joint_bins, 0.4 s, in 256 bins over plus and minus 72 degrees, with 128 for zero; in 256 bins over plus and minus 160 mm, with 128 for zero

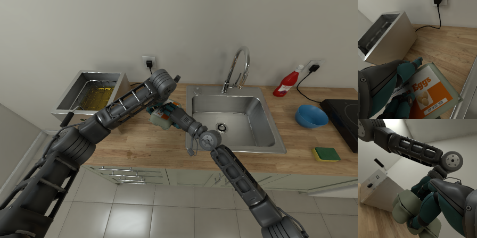R joints 38 12 -52 86 -98 18 130, 577 164 248, 40 67 -62, 21 59 78, 62, tips 15 8 125, 21 85 125, 4 85 125, -12 85 122. L joints 63 28 -57 81 46 -111 112, 612 197 217, -8 -34 -94, -24 -91 35, 0, tips 64 -96 79, 23 -81 105, 5 -84 111, -14 -78 106. Torso joints 462. Base. Head 15 55. Camera 230 19 766, 55 15 -82, 26 -97 0

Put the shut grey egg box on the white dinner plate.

128 128 128 128 128 128 128 114 129 134 127 128 124 128 128 125 128 128 126 128 128 128 128 128 128 128 128 0 128 128 128 129 129 129 127 127 128 128 128 128 128 132 115 128 128 128
